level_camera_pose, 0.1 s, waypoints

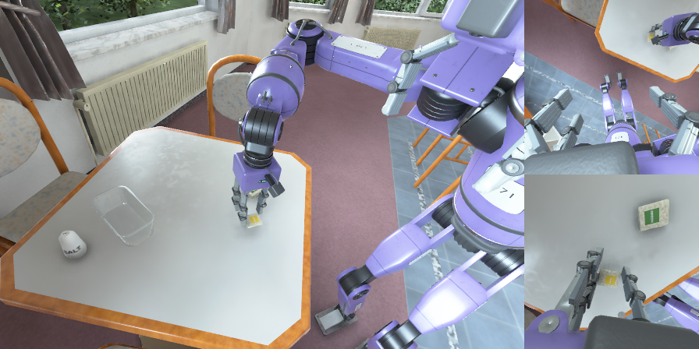R 36 508 442, 0 100 0, 93 0 36, 43. L 220 138 244, 0 100 0, -44 0 90, 128. Camera 1347, 9 65 75, 99 -13 0
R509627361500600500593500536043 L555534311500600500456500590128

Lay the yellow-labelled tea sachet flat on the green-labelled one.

R515626380501600500574499568041
